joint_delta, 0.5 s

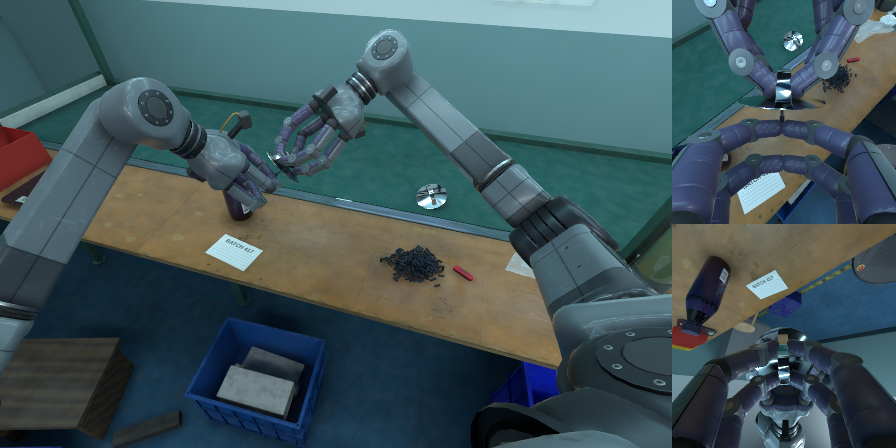R joints 47 50 -28 76 -71 93 10, 664 -222 275, 3 80 -61, -99 -5 -11, 4, tips 22 -12 175, 22 11 175, -22 11 174, -22 -11 174. L joints 60 13 -46 77 -108 81 -133, 664 -167 227, 10 -61 -78, -99 -4 -9, 0, tips 22 5 157, 22 -10 158, -22 -7 156, -22 7 156. Torso joints 566. Camera 123 -39 639, 64 -34 -69, -47 -88 0

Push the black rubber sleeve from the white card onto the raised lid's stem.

R499499499501499499500496t500507497i499492498m499494498r499505499 L508491498495500501506500t500483486i500524484m500521485r500479485
